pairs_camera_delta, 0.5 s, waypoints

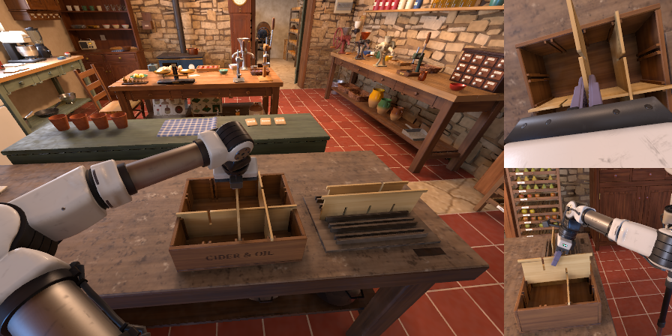R -47 49 629, -4 46 88, 100 -5 8, 5. Base. Camera 1410, 0 -81 -59

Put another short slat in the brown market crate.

position x=+0 y=+35 z=+22 rotation rx=+1.0 ry=+0.0 rz=+0.0 grip=-5 | base forward=+0 left=+0 turn_left=+0.0
